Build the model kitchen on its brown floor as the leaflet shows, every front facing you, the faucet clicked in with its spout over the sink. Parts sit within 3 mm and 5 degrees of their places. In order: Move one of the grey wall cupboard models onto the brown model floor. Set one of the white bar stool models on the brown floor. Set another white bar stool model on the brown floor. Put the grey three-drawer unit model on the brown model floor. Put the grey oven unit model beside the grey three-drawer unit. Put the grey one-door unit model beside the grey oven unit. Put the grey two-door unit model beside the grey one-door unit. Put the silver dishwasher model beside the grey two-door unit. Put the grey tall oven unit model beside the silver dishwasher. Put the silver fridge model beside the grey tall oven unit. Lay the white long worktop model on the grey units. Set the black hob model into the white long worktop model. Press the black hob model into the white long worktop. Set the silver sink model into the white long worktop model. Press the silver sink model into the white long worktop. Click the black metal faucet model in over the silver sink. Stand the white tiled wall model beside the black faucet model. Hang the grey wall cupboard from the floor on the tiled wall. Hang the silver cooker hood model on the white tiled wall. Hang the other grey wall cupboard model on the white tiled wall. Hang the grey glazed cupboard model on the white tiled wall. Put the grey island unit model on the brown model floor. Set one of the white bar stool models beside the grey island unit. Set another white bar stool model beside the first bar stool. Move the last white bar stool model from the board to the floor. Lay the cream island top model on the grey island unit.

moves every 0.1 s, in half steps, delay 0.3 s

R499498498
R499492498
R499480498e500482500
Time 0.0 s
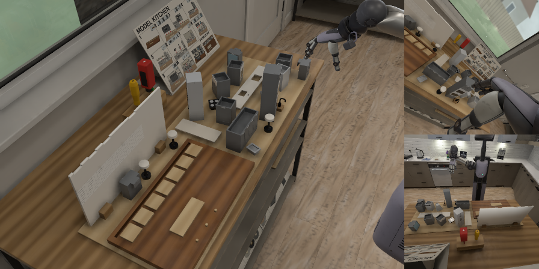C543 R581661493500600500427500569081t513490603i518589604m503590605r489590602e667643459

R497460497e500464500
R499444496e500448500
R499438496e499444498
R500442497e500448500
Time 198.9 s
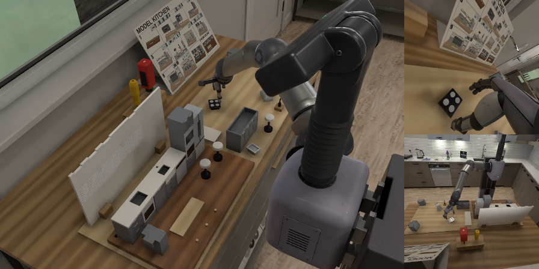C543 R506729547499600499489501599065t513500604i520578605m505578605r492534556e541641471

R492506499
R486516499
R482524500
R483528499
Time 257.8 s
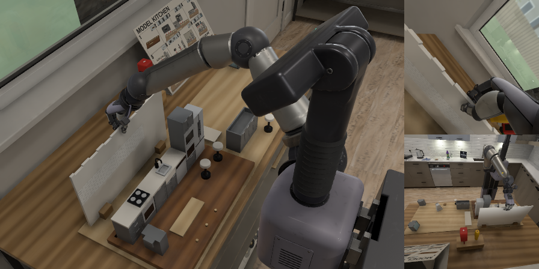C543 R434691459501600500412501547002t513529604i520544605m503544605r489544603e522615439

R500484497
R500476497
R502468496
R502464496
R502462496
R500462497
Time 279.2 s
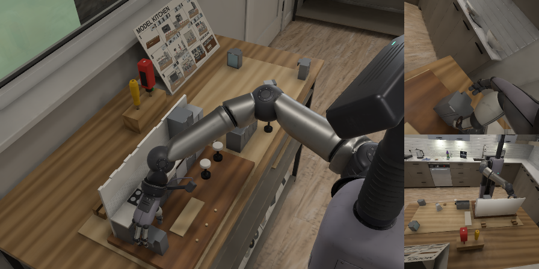C543 R459721391500600500451500413060t512503605i520576606m505576605r491534556e534653436

R500498497t500503500i500497500m500496500
Rt500504500m500495500
Rt500504500i500496500m500495500
Rt500504500i500496500m500495500
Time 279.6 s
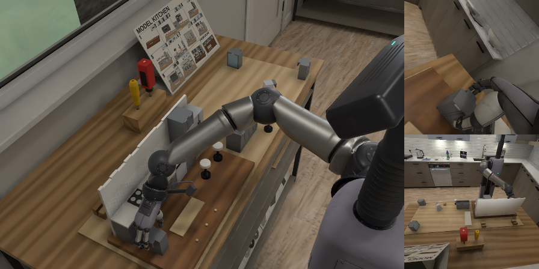C543 R459723391500600500451500413060t512503605i520576606m505575605r491534556e534654436

Rt500504500m500495500
Rt500504500i500496500m500495500
Rt500504500i500496500m500495500
Rt500504500i500496500m500495500
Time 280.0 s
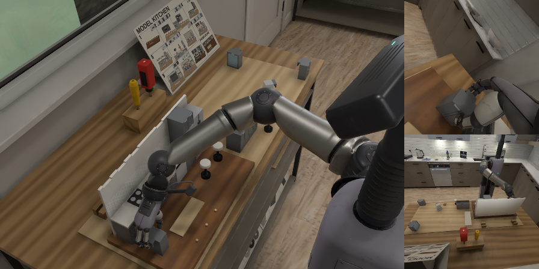C543 R459723391500600500451500413050t513508605i520571606m505570605r491534556e534654435

Rt500504500i500495500m501500500
Rt500499500i500495500m500501500
Rt500500499i500499500m500499500
Rt500506499i499498499m500496499r500500499
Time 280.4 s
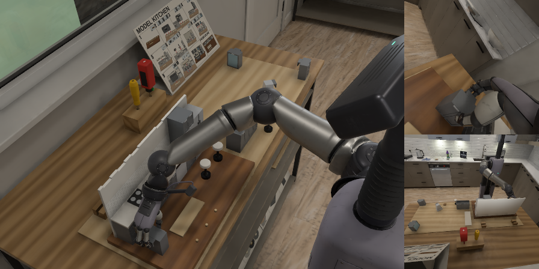C543 R459723391500600500451500413043t513511605i520566606m505566606r491534556e534654435

Rt501513499i499496499m500493499r500500497
Rt501516498i499493499m500492498
hold
Rt501515498i500492499m500491498r500500498
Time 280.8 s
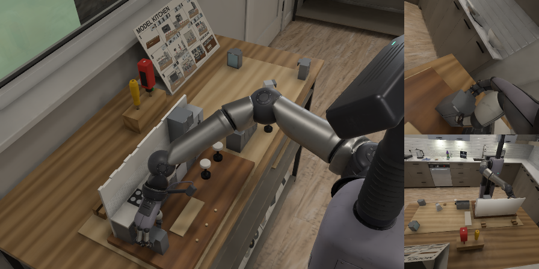C543 R459723391500600500451500413042t513511604i520565605m505565605r491534555e534654435

Rr500500498
Rr500500498
hold
Rr500500498
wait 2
R502480499r500501498
R500456497500502500500
R496420501500510500500
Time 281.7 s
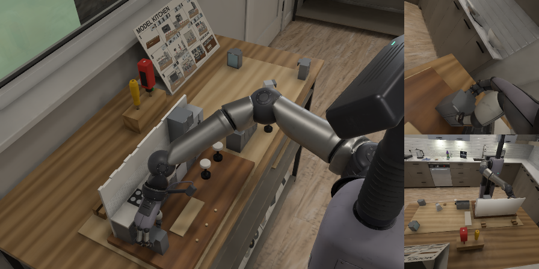C543 R459723391500600500451500413040t513512604i520565605m506564605r492534550e534654435

R493394504502520499500e520438504
R485374507502534499500r500501499
R481370511500546500500
R473388515500558500500
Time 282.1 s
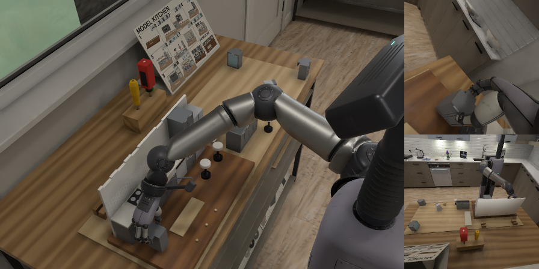C543 R459715391500600500448500414040t513512604i520565605m506564605r491535548e536647436

R470412517500566500500
R467436517500570500500
R466446519500572500500
R467452520500572500500
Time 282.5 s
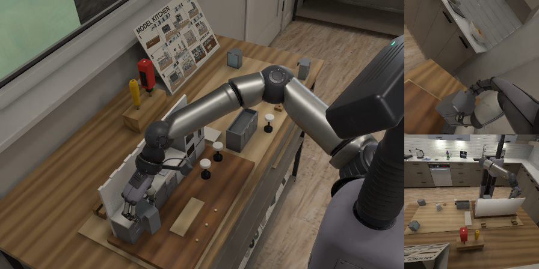C543 R455694394500600500426500432040t513512604i520565605m506564605r491536547e539632433

R467454520500572500500
R469458519502572499500
R469462519502572499500e486452415
R467468520503572500500
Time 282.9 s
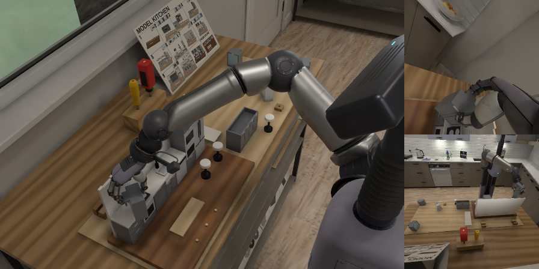C543 R450686397501600500407501464040t513512604i520565605m506564605r491536547e539621426

R467474520501570502500
R469482519501566502500
R473490518500560500500
R481502511500546500500
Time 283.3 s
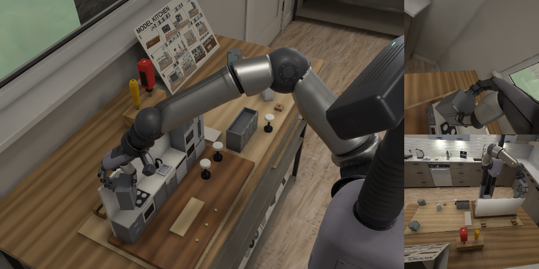C543 R444680401501600500400501507040t513512604i520565605m506564605r491536547e537612412

R488512508500530500500
R494512502501516502500
hold
hold
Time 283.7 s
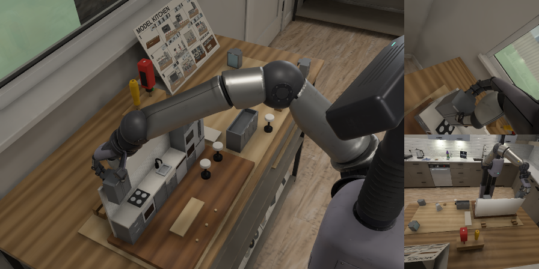C543 R439678404501600500409501542040t513512604i520565605m506564605r491536547e532612400

hold
hold
hold
R502500499
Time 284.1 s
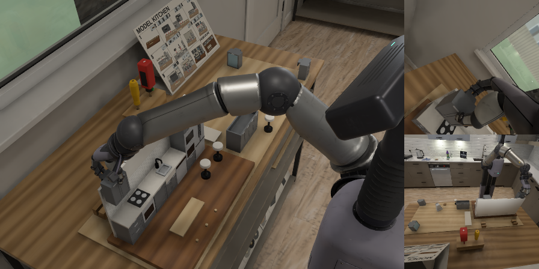C543 R438680405501600500413501549040t513512604i520565605m506564605r491536547e531613397

hold
R503500500
hold
hold
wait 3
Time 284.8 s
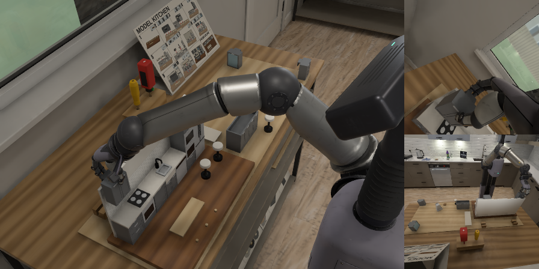C543 R438680405501600500413501549040t513512604i520565605m506564605r491536547e531613397

hold
R496502501499500496500
R491508505498500494500
R488512508496500493500
R490512506498500494500
R493508504
R496508501
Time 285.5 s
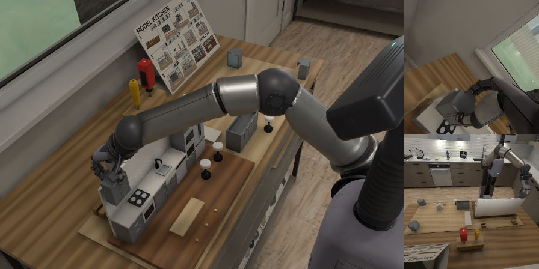C543 R438681405502600499413502549040t513512604i520565605m506564605r491536547e530614398

R499508498
R500512497
R502512496
R503512495503500503500
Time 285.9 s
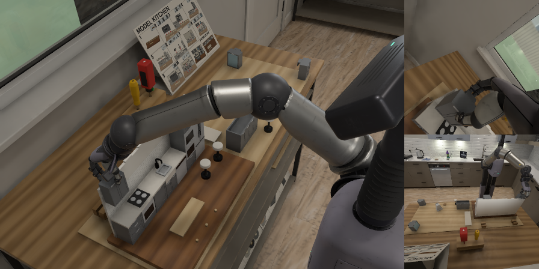C543 R436683406505600498413505549040t513512604i520565605m506564605r491536547e527618399

R505512496
R505510496502502506500
R502508496
R500506494
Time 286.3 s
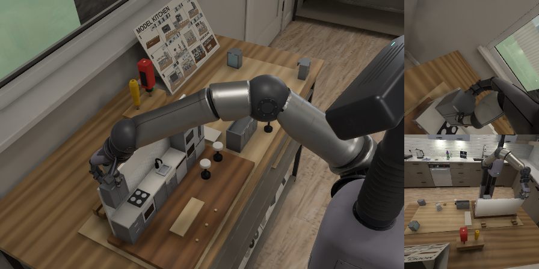C543 R436685406505600499413505548040t513512604i520564605m506564605r491536547e527618399

hold
R502504499
R503502500
R503502500
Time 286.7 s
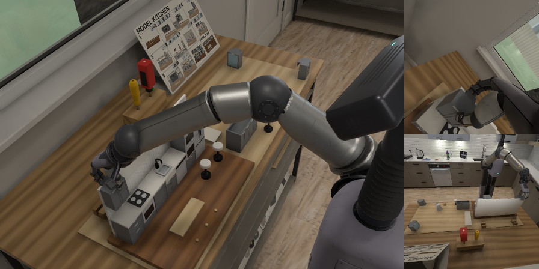C543 R436687406502600499413502549040t513512604i520564605m506564605r491536547e527618397

hold
R502500499
hold
Rt502516498i499493499m499492498r500501500
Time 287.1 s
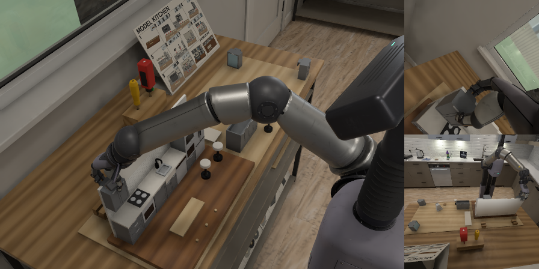C543 R436688406502600500413502549040t513512604i520564605m506564605r491536547e527618397

hold
hold
R502500499
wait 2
Rt501508499i500497500m500496499
Rt500501500i500499500m500499500
Rt500498500i500502500m500502500
Rt500497500i500503500m500503500
Rt500497500i500504500m500504500
Rt500494500i500507500m500507500r500499502
Rt500496500r500499504
Rt500498500r500499504
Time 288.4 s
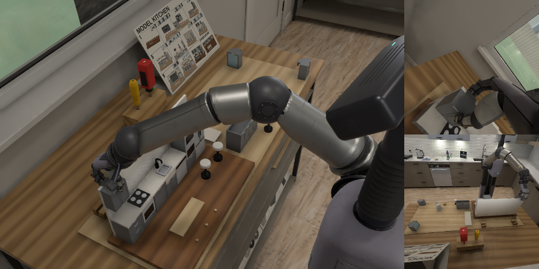C543 R436688406502600499413502549045t513509605i520567605m505567605r491537547e527618397

Rr500499505
Rr500499504
Rr500499504
hold
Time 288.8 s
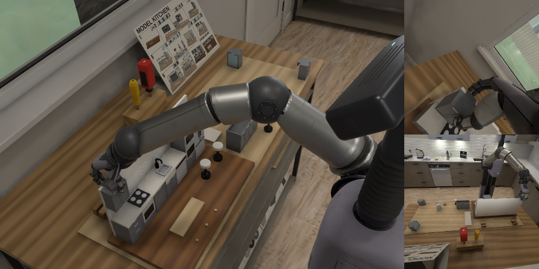C543 R436688406502600499413502549055t513505605i520573605m505573605r492535551e527618397

hold
R502482499
R502466499
R502452499
